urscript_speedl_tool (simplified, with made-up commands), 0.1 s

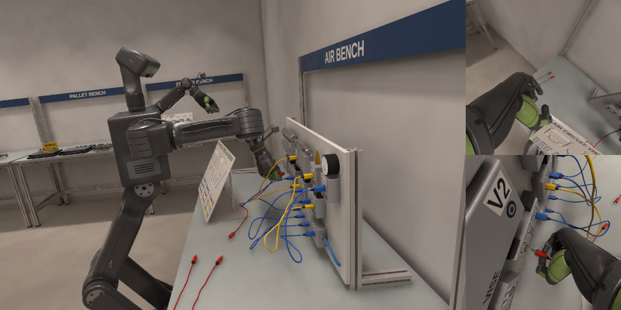R 160 406 1112, 51 78 38, -3 45 -89, 2, tips 18 34 106, 18 58 108, 6 44 65, -10 42 58, -21 41 53. L -112 144 1549, 41 72 -56, -48 -35 -80, 14, tips 17 -27 106, 17 -67 108, 7 -44 74, -10 -41 65, -21 -39 60. Base. Camera 554, -3 25 97, 99 11 0

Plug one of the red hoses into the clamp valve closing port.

right: speedl(in_tool([0.014, -0.001, 0.034, 0.00, 0.00, 0.00]), a=5)
right: rq_move(255)
right: set_thumb([0.000, 0.000, 0.000])
right: set_index([0.000, 0.000, 0.000])
right: set_middle([0.000, 0.000, 0.000])
right: set_ring([0.000, 0.000, 0.000])
right: set_little([0.000, 0.000, 0.000])
left: speedl(in_tool([0.000, 0.000, 0.000, 0.00, 0.00, 0.00]), a=5)
left: rq_move(218)
left: set_thumb([0.000, 0.000, 0.000])
left: set_index([0.000, 0.000, 0.000])
left: set_middle([0.000, 0.000, 0.000])
left: set_ring([0.000, 0.000, 0.000])
left: set_little([0.000, 0.000, 0.000])
set_base([0.000, 0.000, 0.00])
